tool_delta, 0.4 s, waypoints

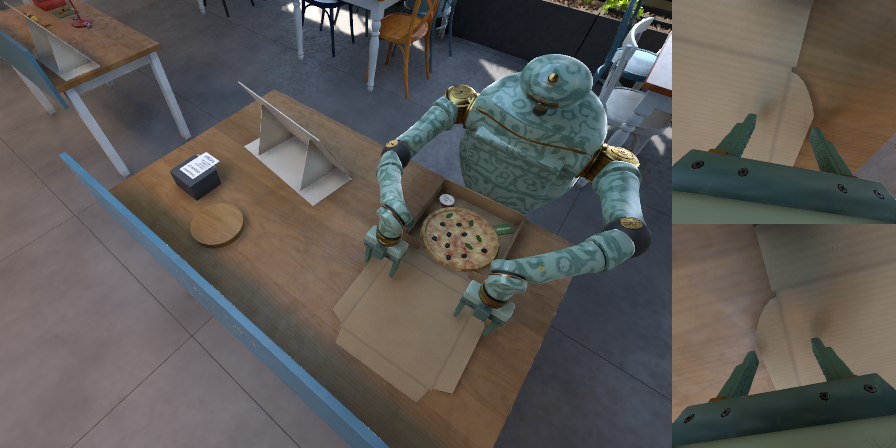R 134 894 513, -8 99 -12, 80 -1 -59, 74. L 366 893 341, -10 99 -12, 80 1 -61, 74. Base. Camera 924, 0 80 60, 100 0 0

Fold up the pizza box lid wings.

R502495517497500500500 L502505517503501499499 B500500500
